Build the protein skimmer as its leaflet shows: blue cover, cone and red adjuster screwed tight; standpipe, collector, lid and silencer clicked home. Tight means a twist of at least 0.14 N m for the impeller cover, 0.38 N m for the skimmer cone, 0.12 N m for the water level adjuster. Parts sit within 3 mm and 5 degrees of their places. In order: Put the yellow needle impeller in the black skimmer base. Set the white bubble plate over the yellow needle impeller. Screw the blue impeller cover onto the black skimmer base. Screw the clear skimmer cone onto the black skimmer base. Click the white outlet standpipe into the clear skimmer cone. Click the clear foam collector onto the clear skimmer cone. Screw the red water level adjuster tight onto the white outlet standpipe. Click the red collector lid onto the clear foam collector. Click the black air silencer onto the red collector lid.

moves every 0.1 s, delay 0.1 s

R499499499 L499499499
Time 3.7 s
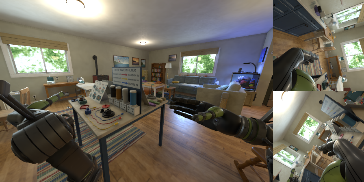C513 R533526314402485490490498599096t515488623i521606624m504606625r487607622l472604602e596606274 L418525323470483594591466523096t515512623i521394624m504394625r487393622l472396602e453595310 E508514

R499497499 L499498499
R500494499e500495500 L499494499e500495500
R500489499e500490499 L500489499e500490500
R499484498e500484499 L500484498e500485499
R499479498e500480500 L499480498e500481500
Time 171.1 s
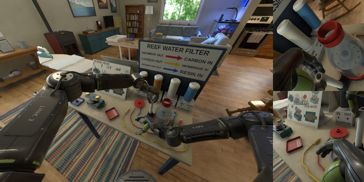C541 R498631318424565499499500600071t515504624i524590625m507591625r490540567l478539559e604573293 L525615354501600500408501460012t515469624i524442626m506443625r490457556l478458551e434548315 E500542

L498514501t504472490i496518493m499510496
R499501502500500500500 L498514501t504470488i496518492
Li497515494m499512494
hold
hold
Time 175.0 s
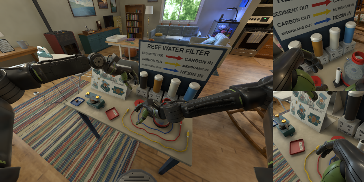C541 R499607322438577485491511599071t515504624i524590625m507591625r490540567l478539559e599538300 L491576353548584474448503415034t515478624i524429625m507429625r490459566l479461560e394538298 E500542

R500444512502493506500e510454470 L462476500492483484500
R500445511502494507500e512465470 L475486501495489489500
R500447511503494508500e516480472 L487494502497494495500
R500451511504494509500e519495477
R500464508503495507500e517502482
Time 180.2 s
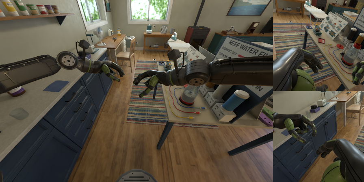C541 R501564329428566480473500596071t515504624i524590625m507591625r490540567l478539559e609516281 L477564351573566481475500403035t515478624i524429625m507429625r490459566l479461560e382538282 E500542

hold
B498497502
B496493503
B494487505
B492482507
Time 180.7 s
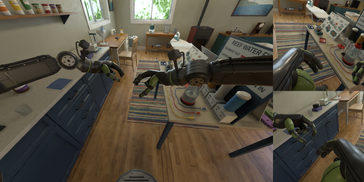C542 R501565328428566480473501596071t515504624i524590625m507591625r490540567l478539559e610516280 L477565351573566481475500403035t515478624i524429625m507429625r490459566l479461560e383538280 E500542

B489477509
B486472511
B485467514
B483463516
B481459517
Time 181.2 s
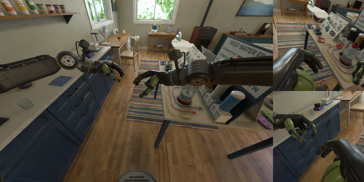C541 R501564328428566480473500596071t515504624i524590625m507591625r490540567l478539559e610516280 L478564350573566481475500403035t515478624i524429625m507429625r490459566l479461560e383537281 E500542

B479455518
B477451520
B476447522
B474443523
B473442524
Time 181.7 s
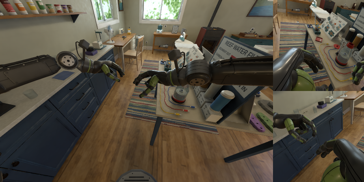C541 R501564328428566480473500596071t515504624i524590625m507591625r490540567l478539559e610516280 L477564350573566481475500403035t515478624i524429625m507429625r490459566l479461560e383538281 E500542

B472439525
B472437526
B471435526
B470434527
B470433527
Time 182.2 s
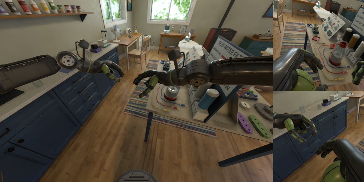C541 R501564328428566480473500596071t515504624i524590625m507591625r490540567l478539559e610516280 L477564351573566481475500403035t515478624i524429625m507429625r490459566l479461560e383538281 E500542

B469432528
B469433528
B470434527
B471434526
B471436526
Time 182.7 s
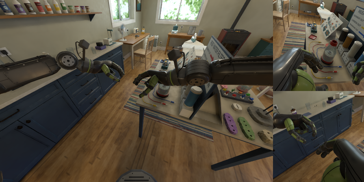C541 R501564328428566480473500596071t515504624i524590625m507591625r490540567l478539559e609516281 L477564351573566481475500403035t515478624i524429625m507429625r490459566l479461560e382538281 E500542

B472437526
B473439525
B473442524
B475446522
B476448521
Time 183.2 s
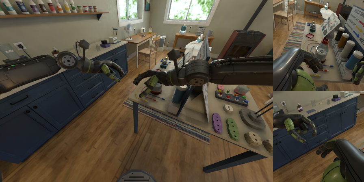C541 R501564328428566480473500596071t515504624i524590625m507591625r490540567l478539559e609516281 L477564351573566481475500403035t515478624i524429625m507429625r490459566l479461560e382538281 E500542

B478451520
B480456518
B482460516
B483465515
B485469513
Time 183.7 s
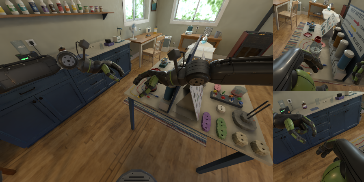C541 R501564328428566480473500596071t515504624i524590625m507591625r490540567l478539559e609516281 L477564351573566481475500403035t515478624i524429625m507429625r490459566l479461560e382538281 E500542

B487474511
B490479509
B493484507
B495489504
B497494502
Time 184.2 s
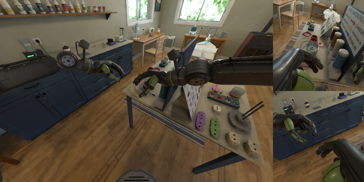C541 R501564328427566480473500596071t515504624i524590625m507591625r490540567l478539559e609516281 L477564351573566481475500403035t515478624i524429625m507429625r490459566l479461560e382538282 E500542

B499497501
B498496502
B495491504
B492485507
B490479509
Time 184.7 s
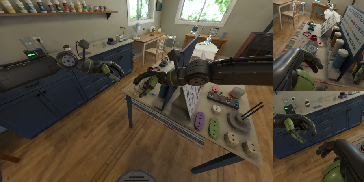C542 R501565328428566480473501596071t515504624i524590625m507591625r490540567l478539559e611516280 L477565350573566481475500403035t515478624i524429625m507429625r490459566l479461560e383538280 E500542

B487474510
B485469512
B483465515
B481460517
B479457518
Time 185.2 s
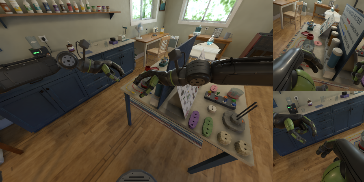C541 R501564328428566480473500596071t515504624i524590625m507591625r490540567l478539559e610516280 L477564350573566481475500403035t515478624i524429625m507429625r490459566l479461560e383537281 E500542

B477452519
B475449521
B474446523
B473442524
B472440524
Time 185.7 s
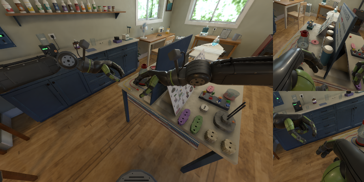C541 R501564328428566480473500596071t515504624i524590625m507591625r490540567l478539559e610516280 L477564350573566481475500403035t515478624i524429625m507429625r490459566l479461560e383538281 E500542

B470438526
B470437527
B469435527
B469434527
B469434527
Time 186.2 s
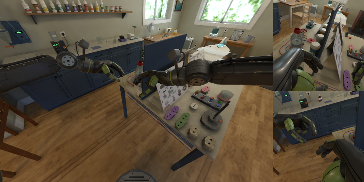C541 R501564328428566480473500596071t515504624i524590625m507591625r490540567l478539559e610516280 L477564351573566481475500403035t515478624i524429625m507429625r490459566l479461560e383538281 E500542

B469434527
B469434527
B469434527
B469436527
B470438526
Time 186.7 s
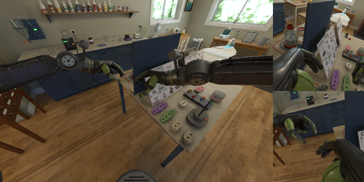C541 R501564328428566480473500596071t515504624i524590625m507591625r490540567l478539559e610516281 L477564351573566481475500403035t515478624i524429625m507429625r490459566l479461560e383538281 E500542

B471440525
B473443524
B474446522
B475448521
B477451520
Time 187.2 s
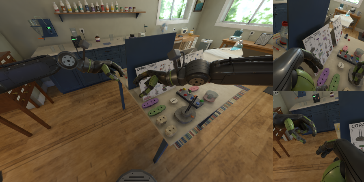C541 R501564328428566480473500596071t515504624i524590625m507591625r490540567l478539559e609516281 L477564351573566481475500403035t515478624i524429625m507429625r490459566l479461560e382538282 E500542

B479455519
B481460517
B482464515
B484469513
B487474511
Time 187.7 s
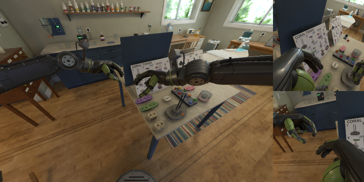C541 R501564328427566480473500596071t515504624i524590625m507591625r490540567l478539559e609516281 L477564351573566481475500403035t515478624i524429625m507429625r490459566l479461560e382538281 E500542

B490479509
B492483507
B494489505
B497494502
B499497501
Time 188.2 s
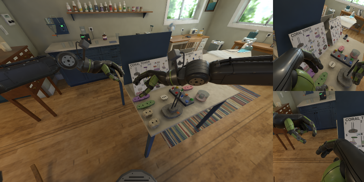C541 R501564328427566480473500596071t515504624i524590625m507591625r490540567l478539559e609516281 L477564351573566481475500403035t515478624i524429625m507429625r490459566l479461560e381538281 E500542

B501495502
B502490505
B502484508
B502478510
B503472513
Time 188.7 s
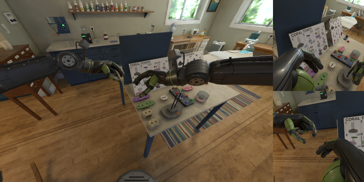C541 R501564328428566480473500596071t515504624i524590625m507591625r490540567l478539559e611516280 L477564351573566481475500403035t515478624i524429625m507429625r490459566l479461560e384538281 E500542

B504467516
B504463517
B505458519
B506453522
B506450524
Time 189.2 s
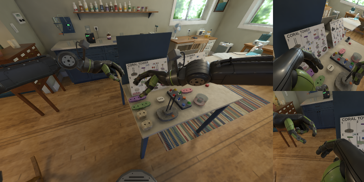C541 R501564328428566480473500596071t515504624i524590625m507591625r490540567l478539559e610516281 L477564351573566481475500403035t515478624i524429625m507429625r490459566l479461560e383538281 E500542

B507446525
B507443526
B507440528
B508438530
B509436531
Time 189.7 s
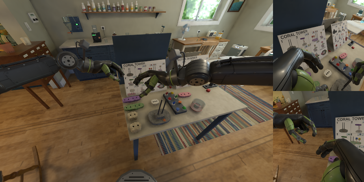C541 R501564328428566480473500596071t515504624i524590625m507591625r490540567l478539559e610516281 L477564351573566481475500403035t515478624i524429625m507429625r490459566l479461560e383538281 E500542

B509434531
B509432531
B508433531
B508433532
B509433532
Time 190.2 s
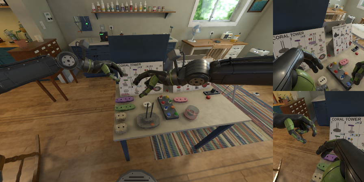C541 R501564328428566480473500596071t515504624i524590625m507591625r490540567l478539559e609516281 L477564351573566481475500403035t515478624i524429625m507429625r490459566l479461560e382538281 E500542

B509435530
B509436530
B508437530
B507440528
B507443527
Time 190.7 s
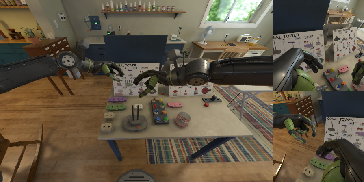C541 R501564328428566480473500596071t515504624i524590625m507591625r490540567l478539559e609516281 L477564351573566481475500403035t515478624i524429625m507429625r490459566l479461560e382538281 E500542

B507447525
B506449524
B506453522
B505457520
B505462518
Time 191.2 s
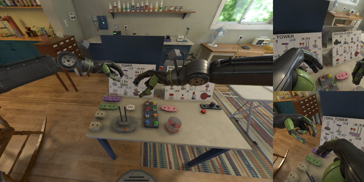C541 R501564328428566480473500596071t515504624i524590625m507591625r490540567l478539559e609516281 L477564351573566481475500403035t515478624i524429625m507429625r490459566l479461560e382538281 E500542

B504467515
B503472513
B502478510
B502483508
B501489506
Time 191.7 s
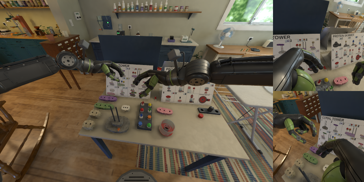C541 R501564328427566480473500596071t515504624i524590625m507591625r490540567l478539559e609516280 L477564350573566481475500403035t515478624i524429625m507429625r490459566l479461560e381538281 E500542

B501495503
hold
hold
hold
hold
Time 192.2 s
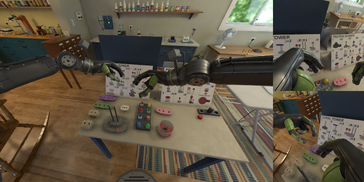C541 R501564328428566480473500596071t515504624i524590625m507591625r490540567l478539559e609516280 L477564350573566481475500403035t515478624i524429625m507429625r490459566l479461560e382538281 E500542

hold
R509503499499503499500e505506498 L508504496501501502500t500503500i500497500m500497500
R518507501497508497500e512511493 L516510493501502504500t500506500i500494500m500494500
R532513502495515495500 L529519488502504507500
R545519503494520494500 L539526484504506510500t500505500i500495500m500495500
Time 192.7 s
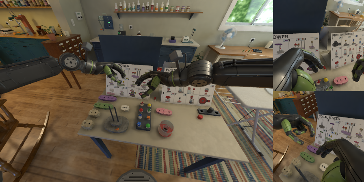C541 R505566329428567482479503598071t515504624i524590625m507591625r490540567l478539559e612518279 L480567349571568481474500404039t515480624i524426625m507426625r490459566l479461560e384537282 E500542

R552522503493522493500e523521479 L545530480505507512500t500504500i500496500m500496500
R554523504492523492500 L547532480505508512500t500505500i500495500m500495500
R554524505492524491500e516521483 L548533480505508512500t500505500i500496500m500496500
R553524505492524491500e512519485 L546534480505507512500t500505500i500496500m500495500
R552524505492525491500 L546534479506507512500t500505500i500496500m500496500
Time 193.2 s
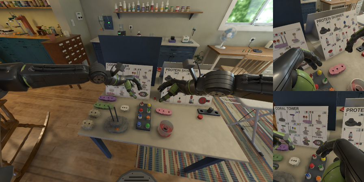C541 R531578332435576502521515597071t515504624i524590625m507591625r490540567l478539559e623529268 L503584340552583478460500408054t515488624i524418625m507418625r490459566l479461560e399530296 E500542

R552524505492524491500e507516491 L545534479506507512500t500505500i500495500m500495500e552502526
R552524505491524491500 L546534479506507511500t500505500i500495500m500496500e556505523
R552524505491524491500t500501500i500499500 L546533480507507511500t500505500i500495500m500495500
R551523505492525491500t501507500i500497500m500497500r500500499 L545533480507507511500t500504500i500496500m500496500
R551523505492525491500t500505500i500495500m500495500e501509503 L544533479507507510500t500505500i500495500m500495500
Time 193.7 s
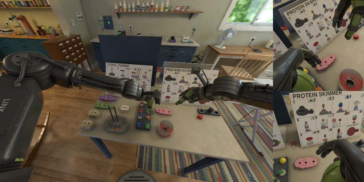C541 R561592337452587516564522574071t515504624i524590625m507591625r490540567l478539559e627536262 L527604329529594482448500415068t515495625i524412625m507412625r490459566l479461560e428531309 E500542

R551524506492524491500 L539534481506506509500t500504500i500496500m500495500
R551524506492524491500t500508500i499495500m500495500r500500499l501500499 L532535484506505507500e542533504
R550523506491524491500t500503500i500496500m500496500r499500500l501500500e495505513 L518529490504503504500e521538504
R550524507491525491500t501510500i500495500m500495500r500500499l500500499 L506521494e505534502
R549525507491526491500t500499500i500498500m500497500r500500501l500500501 L499510498
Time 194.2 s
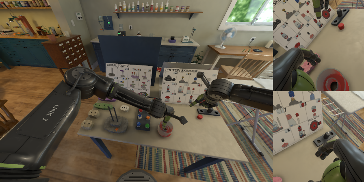C541 R590606341475595519593517534056t515513624i523583625m507584625r490540566l479539559e626540265 L545623321513599489439500421079t515500625i524407625m507406625r490459566l479461560e451545313 E500542

R549525507492526491500t500508499i500496500m500496500r500500499l500501500 L498502499
R549528506491527492500t500496500i500501500m500500501r500500501l500500501
R546530507490528493500t500497500i500501500
R531535505490526496500e479521534
R514539503492522499500
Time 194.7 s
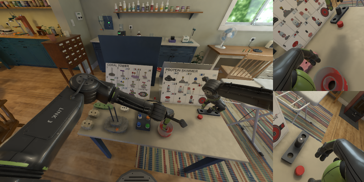C541 R619622345498600508598504482051t515515624i524581625m507581626r490540566l478539560e619544279 L546625320513599490439500421079t514500625i524406625m507405625r490459566l479461560e452550313 E500542

R503533501495514500500
R499521500
R499509498
R499502498
hold
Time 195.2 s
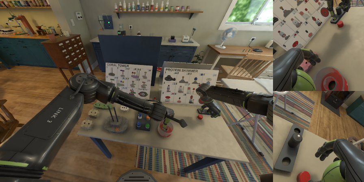C541 R623637345499600500592500461054t515513624i524581625m507581626r490540566l478539560e612553288 L546625320514599490439500421079t514500625i524406625m507405625r490459566l479461560e452550313 E500542

hold
hold
hold
R499497498
R499496497 L499498497
R500496497 L499497497
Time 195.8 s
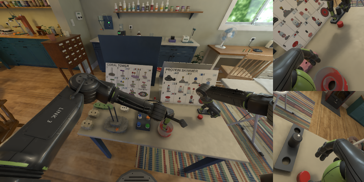C541 R623637345499600500592500461054t515513624i524581625m507581626r490540566l478539560e613553288 L546625320514599490439500421079t514500625i524406625m507405625r490459566l479461560e452550313 E500542

hold
hold
R498498500500499500500 Lt501502500i500498500
R498498500500495500500 L498499499500497500500t501503500i500497500m500497500
R498498500501489499500 L497499499500493500500t500506500i500494500m500495500e499511500
R498498499501479499500 L496500498500488500500e497522500
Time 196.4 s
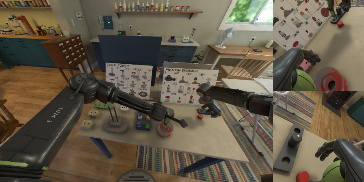C541 R622636345499600500593501464054t515513624i524581625m507581626r490540566l478539560e613553287 L546625320514599490440500420082t515502624i524405625m507405625r490459566l479461560e452550313 E500542

R498498500500470500500 L494501499500484500500e498528499
R498499500500466500500 L495500499500486500500e501524498
R497499500500464500500e516500476 L496500499500490500500e502516498
R497499500500464499500 Le501507499
R498499500501464499500 L499499499
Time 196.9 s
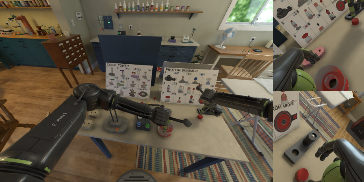C541 R622636346499600500598501518054t515513624i524581625m507581626r490540566l478539560e621551277 L544625320516599493460500408091t515507624i524400625m507401625r490459566l479461560e451561312 E500542

R497498501501464500500
R497498501500464500500
R497499501500464500500
R498499500501464500500
R498499500501464500500
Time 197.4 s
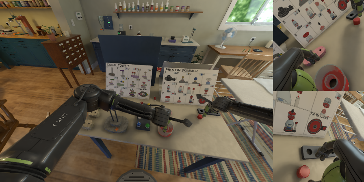C541 R620636347500600499564501577054t515513624i524581625m506581626r490540566l478539560e628551263 L544625320516599493461500408091t515507624i524400625m507401625r490459566l479461560e451561312 E500542

R498499500500464500500
R498498500500469500500
R498498500501474500500
R497498500501476500500
R498498500500477500500
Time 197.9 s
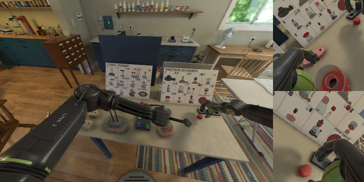C541 R619637347500600500508500600054t515513624i524581625m507581626r490540566l478539560e630551257 L544625320516599493461500408091t515507624i524400625m507401625r490459566l479461560e451561312 E500542

R498499500500477499500e499507503 Le501500500
R498499500500478499500
R497498499500481500500
R496497500501485501500
R497498499501492500500
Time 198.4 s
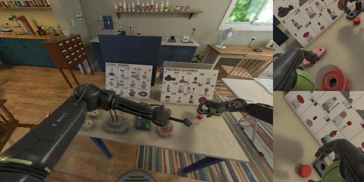C541 R619636348500600500469500595054t515513624i524581625m506581626r490540566l478539560e629553258 L544625320516599493461500408091t515507624i524400625m507401625r490459566l479461560e451561312 E500542

hold
R499498499500499500500
hold
hold
hold
